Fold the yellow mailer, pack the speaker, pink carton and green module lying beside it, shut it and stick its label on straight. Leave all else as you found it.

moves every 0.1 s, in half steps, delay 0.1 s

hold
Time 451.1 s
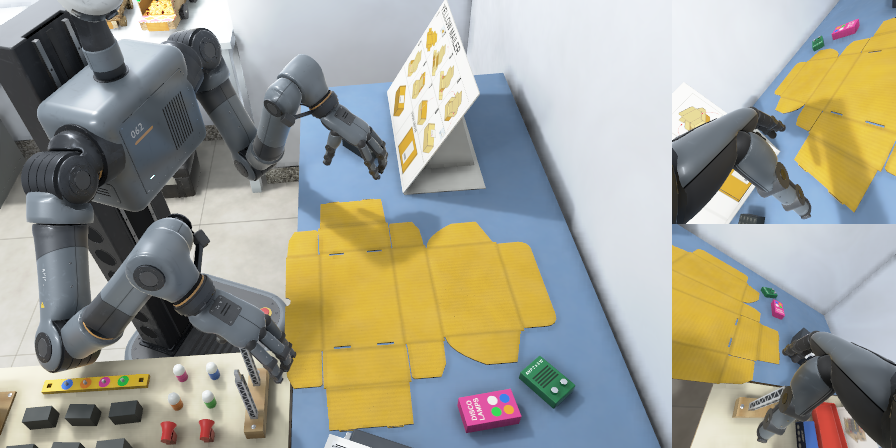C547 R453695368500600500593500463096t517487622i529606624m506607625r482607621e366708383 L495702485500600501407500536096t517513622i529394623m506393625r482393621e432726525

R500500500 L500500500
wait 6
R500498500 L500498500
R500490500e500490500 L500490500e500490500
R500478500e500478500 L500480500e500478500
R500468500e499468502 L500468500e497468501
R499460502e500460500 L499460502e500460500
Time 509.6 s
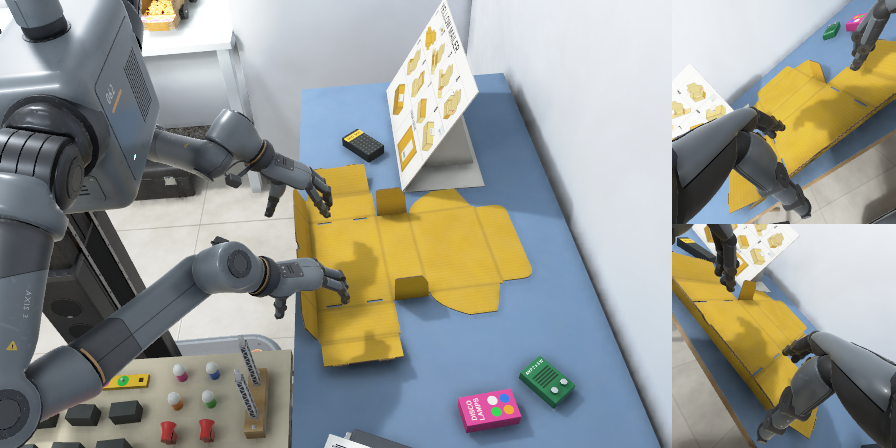C547 R474708401509599504591490541096t517487622i529605624m506607625r482605621e392644320 L465706456497600500400497496096t517513622i529394623m506394625r482394621e371680504

Rt500511502i499489501m500489500r501489500 L494512499501498494500t500488501i499512501m500512500r501511500
Rt500511501i499490500m500488500r501489500 L492514498501500494500t500489500i499513500m500512500r501511500
Rt500511500m500489500r501489500 L494514499499500493500t500489500i499510500m500512500r501511500
Rt500510500i499494499m500495500r500495500 L496514500499498493500t500488500i499511500m500512500r501511500
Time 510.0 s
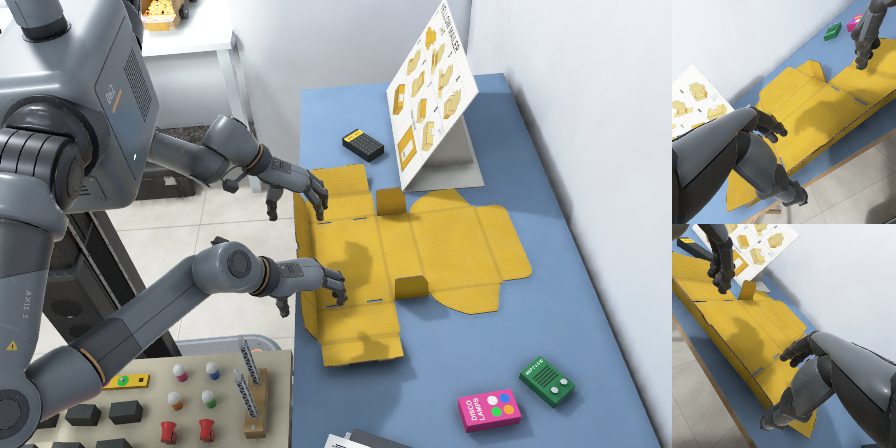C547 R474708401509599504591490541074t517500624i528591626m506591625r484590621e392644320 L464708456501600500400501495074t517499623i528409625m506408625r483407621e367679506

Rt500504500i499493499m500495500r500496500 L497512501501498494500t500487500i499511500m500512500r501511500
Rt500503500i500499500 L500512500501500494500t500489500i499511500m500512500r501511500
Rt500498500i500501500m500499500r500499500 L500512500499500493500t500490500i499511500m500512500r501512500
Rt500502500i500498500m500499500r500499500 L500512500499498493500t500491500i499512500m500511500r501512500
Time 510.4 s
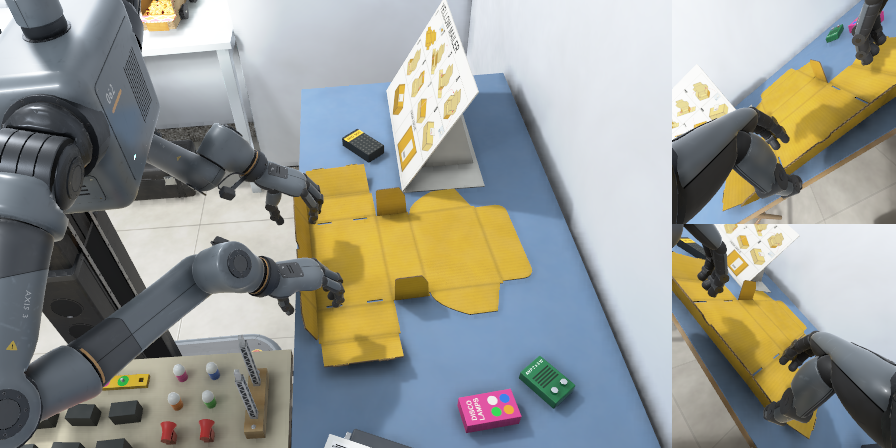C547 R474708401509599504591490541062t517507624i527586625m506585625r484585621e392644320 L464711456506600500400506495045t517485624i526423625m506424625r485422621e365678508

Rt500503500i500498500m500498500 L500512500501498494500t500491500i499506500m500505500r501506499
Rt500514499i500493500m500495499 L498512499501498494500t500501500m500501500r500505499
Rt500500499i500499500m500500499 L498512499501500494500t500493498i500506498m500504499r500503500
Rt500498500m500502500 L500512500501500494500t500498500i500502500m500502500
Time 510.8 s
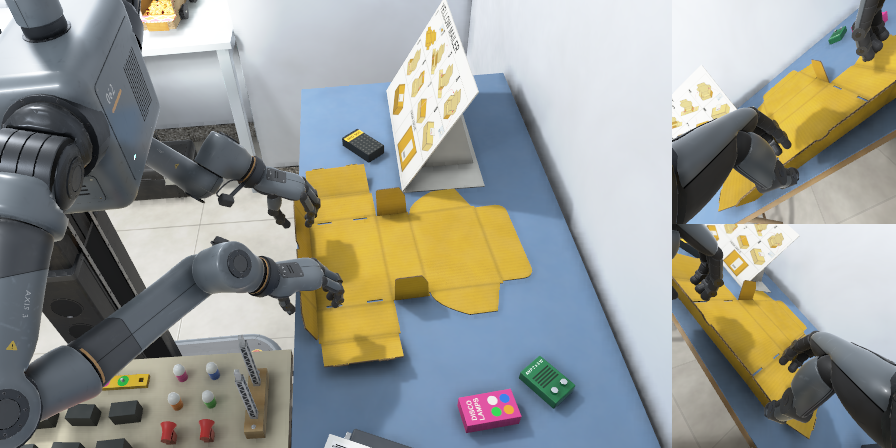C547 R474708401509599504591490541051t517514624i527582625m506581624r484584621e392644320 L464714456511599501401511493031t517478624i526431625m506431625r485431621e364677509

L502510501499498493500t500495499i500503499
L502510501499498493500t500502501i500498501
L502512501501500494500t500499500i500501500m500501500
L504510500501500494500t500490498i500505499m500504499
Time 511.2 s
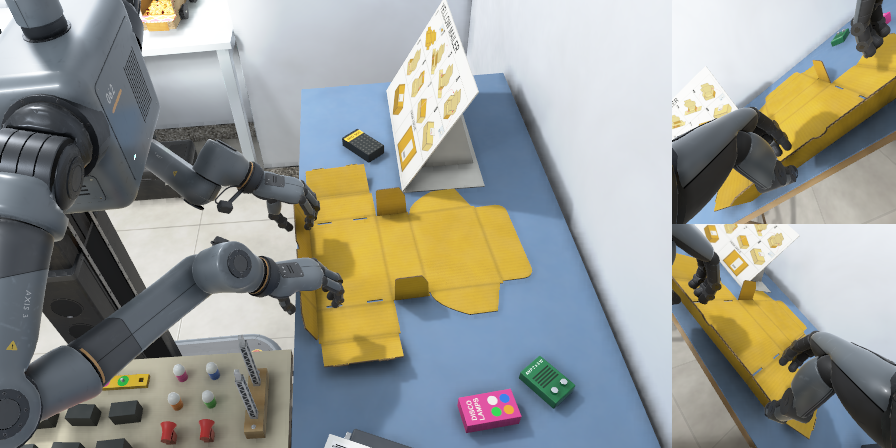C547 R474708401509599504591490541058t517509624i527584625m506584625r484584621e392644320 L464716456516599501402516493025t517475623i525434625m506433625r486433621e362676510

L504508500501500494500t500499500i500499500m500499500
L500506500499500497500m500499500
hold
Li500499500
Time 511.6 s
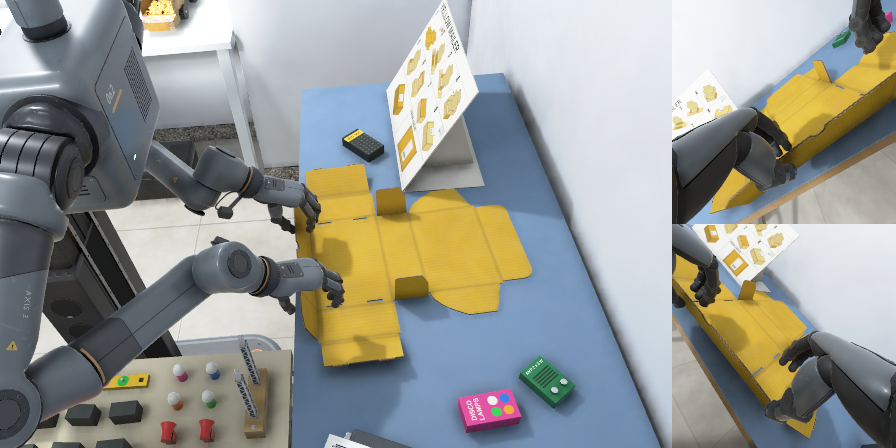C547 R474708401509599504591490541058t517509624i527584625m506584625r484584621e392644320 L465718456519598501402519493023t517472623i525433625m506433624r486433621e362676510

Lt500497500i500504500m500504500r500504500
Lt500496500m500505500r500506500
Lt500496500i500505500m500505500
Lt500497500i500505500m500505500r501506500
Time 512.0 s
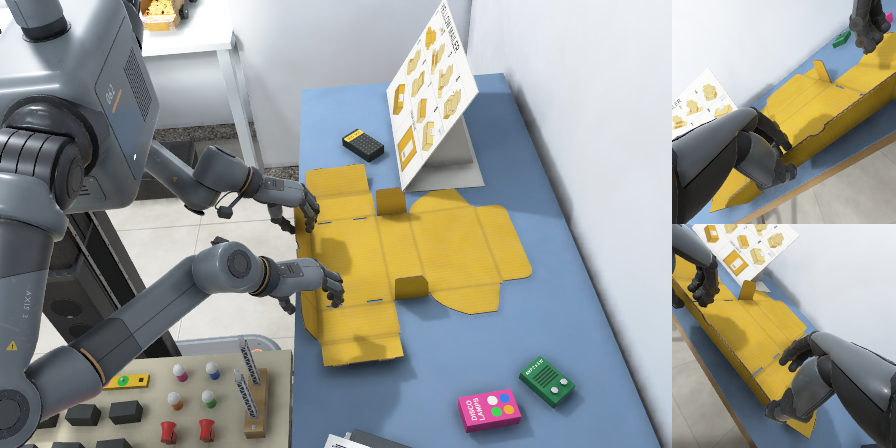C547 R474708401509599504591490541058t517509624i527584625m506584625r484584621e392644320 L465718456519598501402519493016t517470623i525437625m506438624r486438621e362676510

Lt500497500i500505500m500505500r501506500
Lt500497500i500505500m500505500r501506500
Lt500496500i500505500m500505500r501506500
Lt499496500i500505500m500505500r500505500
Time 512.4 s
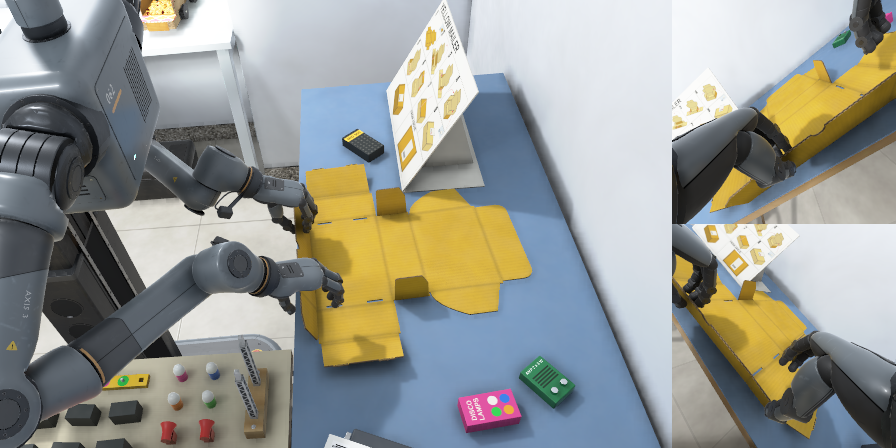C547 R474708401509599504591490541058t517509624i527584625m506584625r484584621e392644320 L465718456519598501402519493006t517466623i524443625m506444625r487445621e362676510

Lt499496500i499505500m500505500
Lt500496500i500504500
Lt501494498i500504498m500502499r500504499
Lt502484494i499508496m500504497
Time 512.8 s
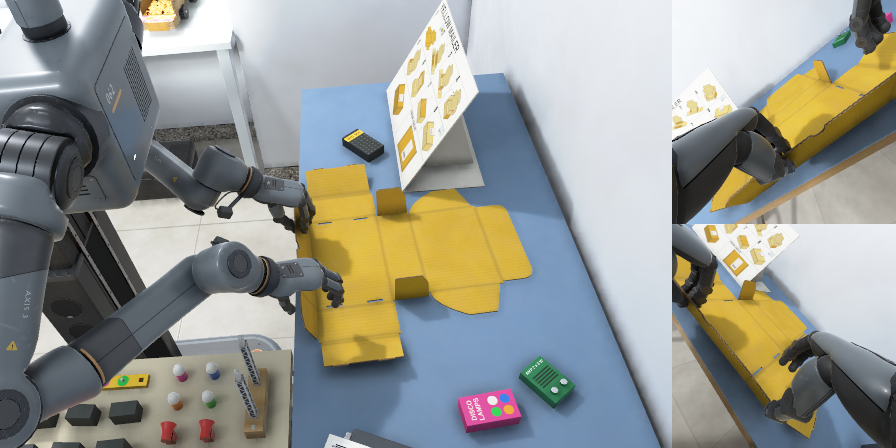C547 R474708401509599504591490541058t517509624i527584625m506584625r484584621e392644320 L465718456519598501402519493001t517464624i524447625m506447625r487448622e362676510

Lt503475489i499513494m500506496r500504498
Lt503474489i499513494m500507496r500505498
Li499514494
hold
Lt504475489
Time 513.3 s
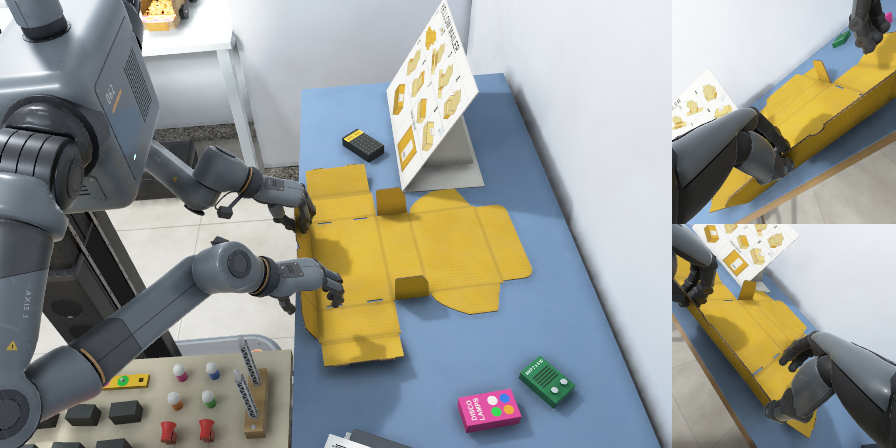C547 R474708401509599504591490541058t517509624i527584625m506584625r484584621e392644320 L465718456519598501402519493000t516462623i524448624m506448624r487449621e362676510

L502500501
R502500501
L502500501
hold
hold
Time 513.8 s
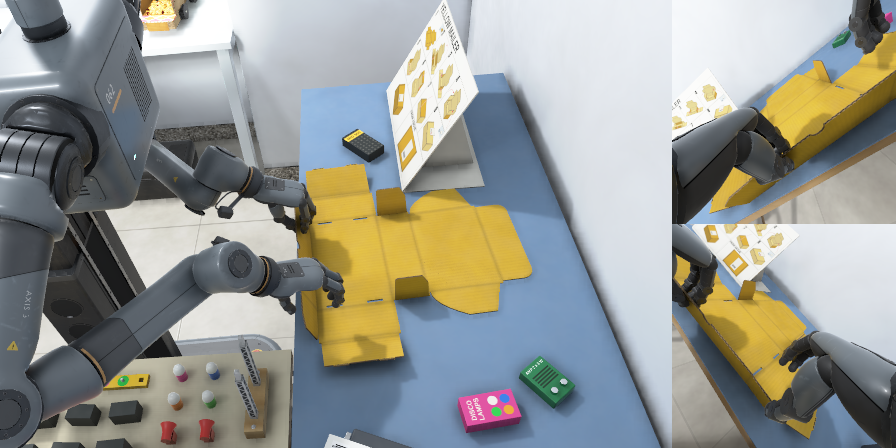C547 R474708401509599504591490541058t517509624i527584625m506584625r484584621e392644320 L465718456519598501402519493000t516462623i524448624m506448624r487449621e362676510

R504524500 L499506502
R509548500 L499510502
R511552501 L500512500
R517542502500498500500
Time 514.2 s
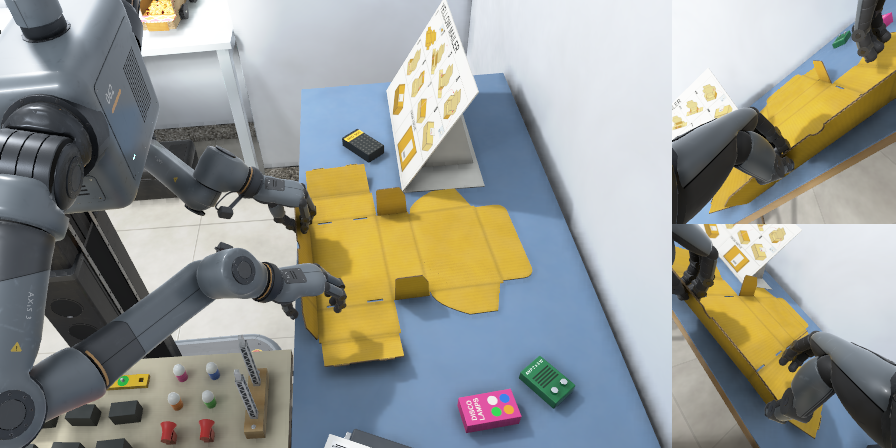C547 R475713401509599504591490541058t517509624i527584625m506584625r484584621e392647322 L465718456519598501402519493000t516462623i524448624m506448624r487449621e362676510

R538518504500496500500 L502510501
R561492508501492498500
R563480522502482496500
R552480535503476495500
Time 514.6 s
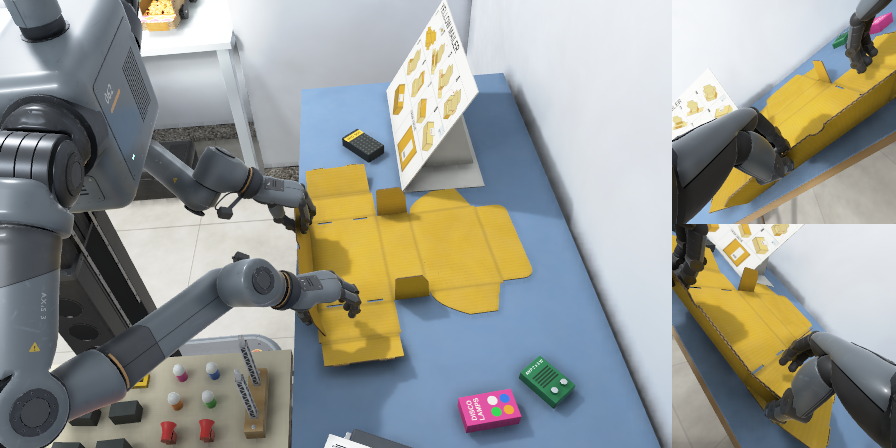C547 R485717402510599505588489546059t517509624i527584625m506584625r484584621e402650324 L465718456519598501402520493000t516462623i524448624m506448624r487449621e362676510

R531486540503474495500
R515490541504472496500
R509492540504474496500t499502499
R507494539504474497500t500503499
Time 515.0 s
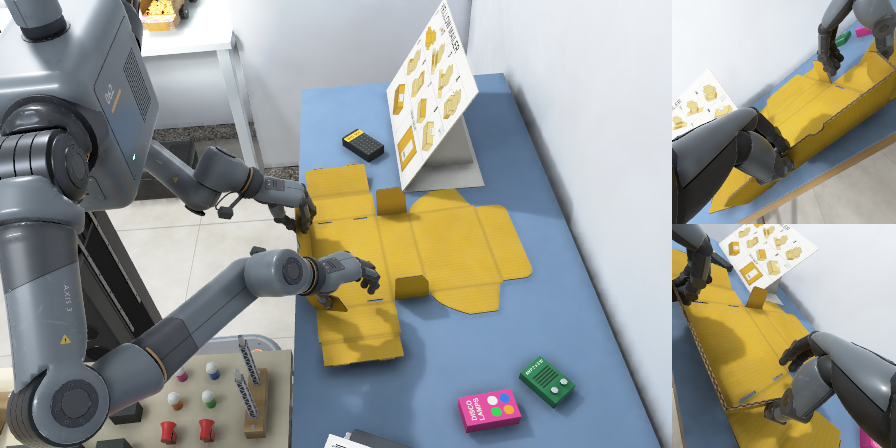C547 R490714411512599510577484562060t517508624i527584625m506584625r484584621e412649324 L465718456519598501402519493000t516462623i524448624m506448624r487449621e362676510

R500496540504472497500
R492500538504470497500
R485500539504468497500
R484500537504470497500
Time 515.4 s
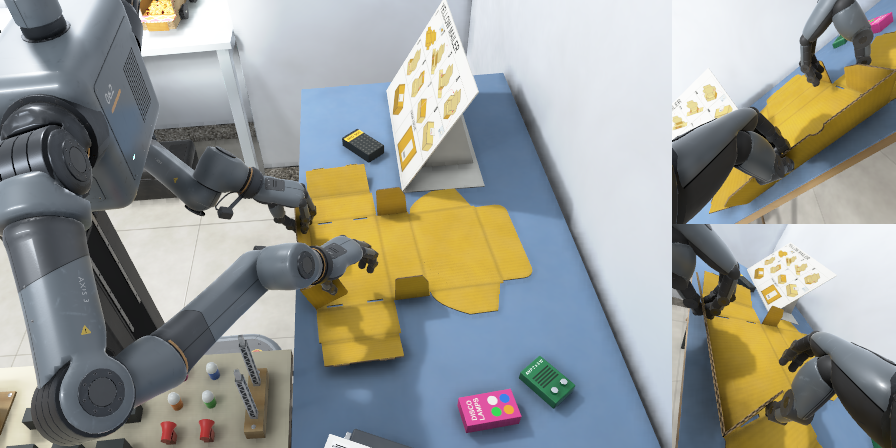C547 R489713420512598515560481577058t516510623i527584625m506584625r484584621e421645324 L465718456519598501402519493000t516462623i524448624m506448624r487449621e362676510

R483502529505474498500
R479504523504476500500t501502501
R478504522504476500500
R476504521504476500500
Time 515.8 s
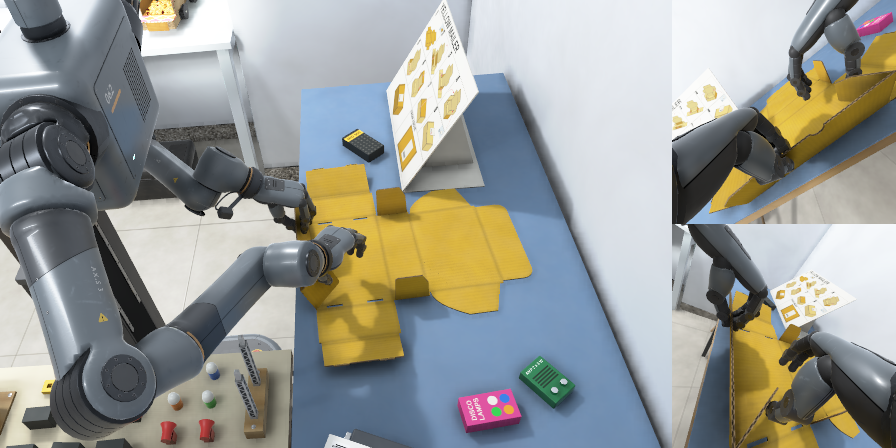C547 R485713427510597520543478587057t516510623i527584625m506584625r484584621e428640325 L465718456519598501402519493000t516462623i524448624m506448624r487449621e362676510

R470506521503472499500t501501500
R467508517500472500500
R491500504499492502500t501500500
R518486491496514503500
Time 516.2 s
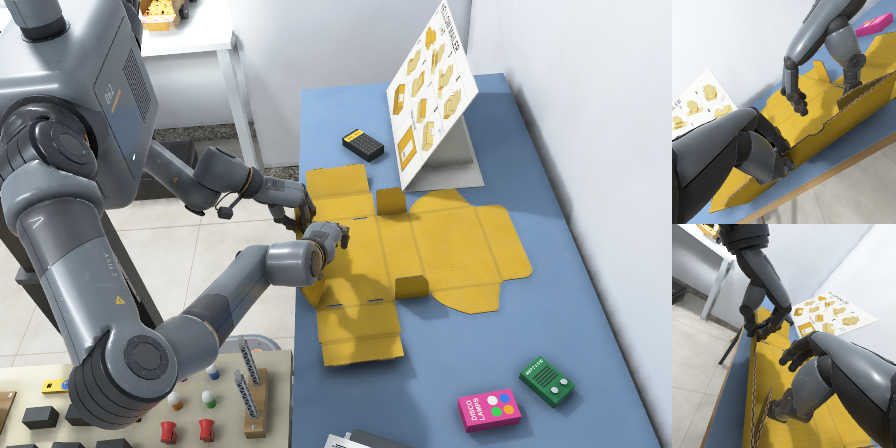C547 R478714431507597523526476594057t517511624i527584625m506584625r484584621e435635325 L465718456519598501402519493000t516462623i524448624m506448624r487449621e362676510

R527476482496522503500
R527468478496524503500t500499500
R522458473497524501500 Li499513494m500506498r500506497
R516454472498522499500e474478480
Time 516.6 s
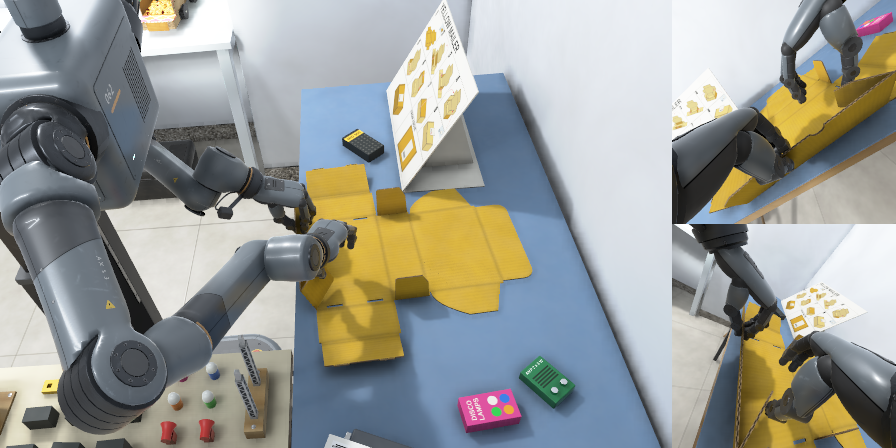C547 R484708427509598519541479589057t517510624i527584625m506584625r484584621e428635322 L465718456519598501402519493000t516462623i524448624m506448624r487449621e362676510

R509470482500512500500e486482488
R504490496500504500500
hold
hold
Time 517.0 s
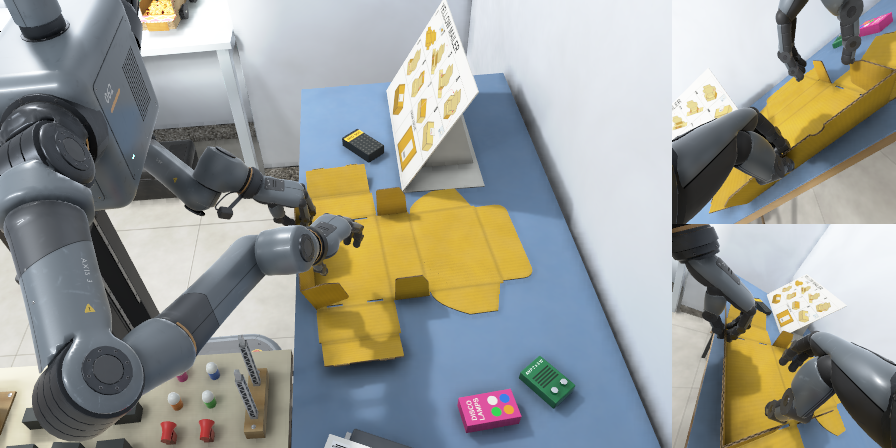C547 R485703423511598518548479585058t517510624i527584625m506584625r484584621e426633321 L465718456519598501402519493000t516462623i524449624m506448624r487450621e362676510

hold
R503502499
hold
Rt500502500i500498500m500498500r500498500 Lt504479492i499510496m500505498r500504498
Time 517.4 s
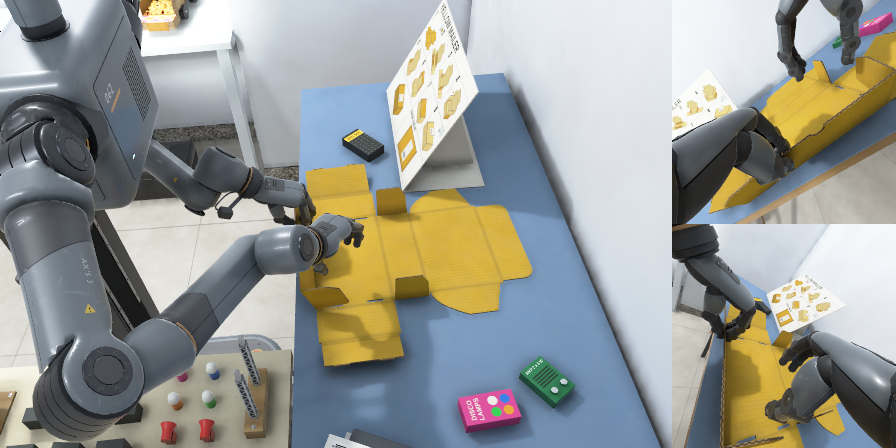C547 R485703423511598518548479585058t517510624i527584625m506584625r484584621e426633321 L465718456519598501402519493000t516462623i524449624m506448624r487450621e362676510

R504498500499510502500t500508500i499493500m500492500r501492500 Lt501492497i500504498m500502499r500501499
R510496498496520503500t500512500i499489500m500488500r501488500 L502508501t500501500i500499500m500499500r500499500
R513496497496524504500t500511500i499489500m500489500r501489500 L507484504500500513500t500501500r500499500
R513494497496526504500t500505499i500496499m500499499r500495500 L513456504499504529500t500501500i500498500m500498500r500498500
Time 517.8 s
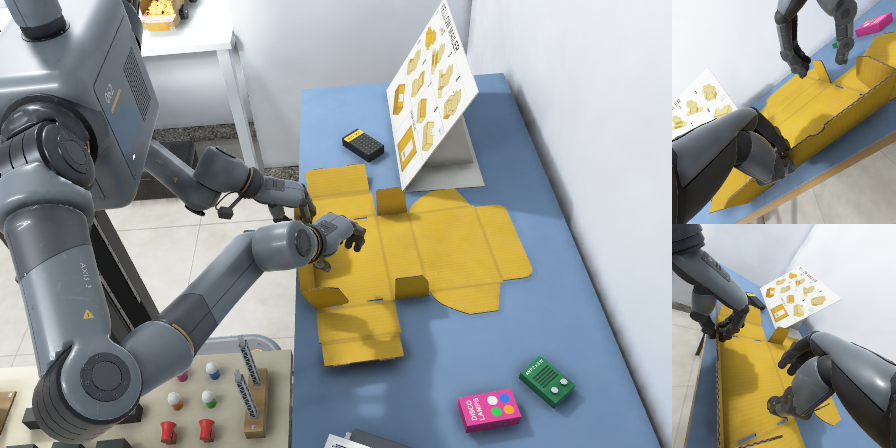C547 R487702423511598515559482579036t517520624i526573625m506573625r485573621e424638322 L465717457515599501401515493002t516465623i524447624m506447624r487449621e363677509

R510494498496526503500t500499500i500498500m500499500 L516444504498510530500t500501500i500498500m500497500r500497500
R505496498496526503500t500499500i500499500r500499500 L513450506500516527500t500504500i501493500m500494500r499494500e552518490
R496498500496526504500t501509499i499493499m500496500 L512460513500522518500t500511499i501488500m500487500r499487500
R490500502496524504500t500501500i500498500m500499500 L514472516500526509500t500515500i502484501m500484501r498483500
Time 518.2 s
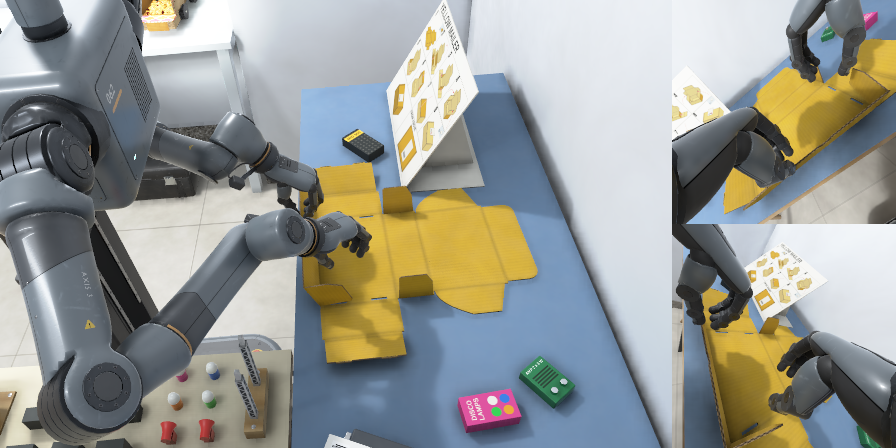C547 R488701422510599511572485567034t517521624i526571625m506572625r485571621e421643323 L468707458497600500400497502009t516468623i524443624m506443624r487444621e371680506

R485502504496524504500t500505499i500497499m500498499 L516484521499530502500t500517500i502482500m500483500r498481500
R479504505495524506500t499498500i500502500m500499500 L516492526498534499500t500517500i502482500m500482500r498481500
R474506507496524507500 L516494526499536497500t500511500i501487500
R470508507496524507500t500498501 L517496524500536496500t500505500
